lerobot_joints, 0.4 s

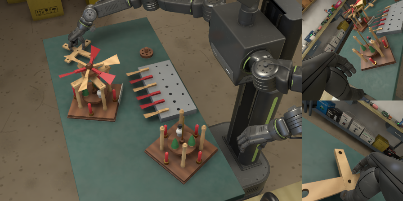R joints 81 52 -100 41 120 -40 -16, 647 -487 40, 1 17 -98, 100 -7 0, 24, tips 13 13 104, 12 63 105, 5 36 55, -8 33 50, -17 33 45. L joints 72 137 -60 128 136 -67 -44, 235 421 263, 0 0 -100, -82 58 0, 36, tips 12 -15 104, 18 -63 105, 3 -64 105, -10 -64 102, -23 -66 92. Torso joints 664. Base. Camera 739 935 1233, -21 -62 -75, -94 33 -1
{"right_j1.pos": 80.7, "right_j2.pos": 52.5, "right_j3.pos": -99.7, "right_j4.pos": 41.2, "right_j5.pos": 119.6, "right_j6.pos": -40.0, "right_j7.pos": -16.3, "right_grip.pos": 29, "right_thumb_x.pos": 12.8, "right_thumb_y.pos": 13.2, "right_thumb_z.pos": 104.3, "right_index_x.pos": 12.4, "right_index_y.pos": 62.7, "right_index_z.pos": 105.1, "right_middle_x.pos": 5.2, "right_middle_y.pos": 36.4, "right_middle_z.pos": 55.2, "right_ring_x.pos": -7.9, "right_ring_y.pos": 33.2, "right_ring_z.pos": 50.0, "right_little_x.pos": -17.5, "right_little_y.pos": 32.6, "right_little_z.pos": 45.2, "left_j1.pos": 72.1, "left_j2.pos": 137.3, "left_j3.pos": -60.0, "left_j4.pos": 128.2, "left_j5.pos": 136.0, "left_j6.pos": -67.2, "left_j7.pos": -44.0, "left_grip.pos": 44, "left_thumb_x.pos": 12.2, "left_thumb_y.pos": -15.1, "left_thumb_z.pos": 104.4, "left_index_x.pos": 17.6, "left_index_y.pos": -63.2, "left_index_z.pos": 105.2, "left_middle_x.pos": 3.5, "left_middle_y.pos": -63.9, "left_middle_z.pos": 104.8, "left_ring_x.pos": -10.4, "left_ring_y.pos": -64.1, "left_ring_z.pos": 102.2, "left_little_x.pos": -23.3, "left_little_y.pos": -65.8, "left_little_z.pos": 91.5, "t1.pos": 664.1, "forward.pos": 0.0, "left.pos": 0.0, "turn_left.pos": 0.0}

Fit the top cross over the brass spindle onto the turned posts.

{"right_j1.pos": 83.0, "right_j2.pos": 54.8, "right_j3.pos": -102.2, "right_j4.pos": 46.2, "right_j5.pos": 119.4, "right_j6.pos": -39.6, "right_j7.pos": -14.9, "right_grip.pos": 11, "right_thumb_x.pos": 13.7, "right_thumb_y.pos": 25.7, "right_thumb_z.pos": 102.5, "right_index_x.pos": 14.2, "right_index_y.pos": 51.0, "right_index_z.pos": 103.1, "right_middle_x.pos": 5.2, "right_middle_y.pos": 37.4, "right_middle_z.pos": 52.8, "right_ring_x.pos": -8.9, "right_ring_y.pos": 35.0, "right_ring_z.pos": 47.5, "right_little_x.pos": -17.7, "right_little_y.pos": 34.5, "right_little_z.pos": 43.0, "left_j1.pos": 72.1, "left_j2.pos": 137.4, "left_j3.pos": -60.0, "left_j4.pos": 128.1, "left_j5.pos": 136.1, "left_j6.pos": -67.3, "left_j7.pos": -44.0, "left_grip.pos": 45, "left_thumb_x.pos": 12.0, "left_thumb_y.pos": -14.9, "left_thumb_z.pos": 104.4, "left_index_x.pos": 17.6, "left_index_y.pos": -62.9, "left_index_z.pos": 105.3, "left_middle_x.pos": 3.5, "left_middle_y.pos": -63.8, "left_middle_z.pos": 104.8, "left_ring_x.pos": -10.5, "left_ring_y.pos": -64.8, "left_ring_z.pos": 102.2, "left_little_x.pos": -23.3, "left_little_y.pos": -65.8, "left_little_z.pos": 91.5, "t1.pos": 663.6, "forward.pos": 0.0, "left.pos": 0.0, "turn_left.pos": 0.0}
